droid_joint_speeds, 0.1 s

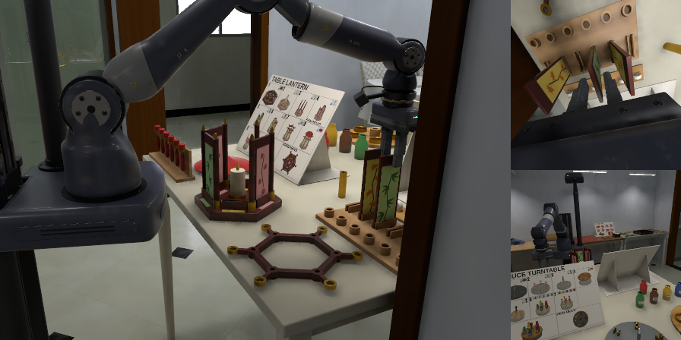R joints 0 60 47 0 73 -16, 672 5 176, 0 0 -100, -29 96 0, 28. Torso joints 541. Base. Camera 216 -892 483, 16 93 -33, 99 -16 1

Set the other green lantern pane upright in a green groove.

[0.03, -0.02, 0.04, 0.08, -0.04, -0.06, 1.00, 0.000, 0.000, 0.000, 0.00]
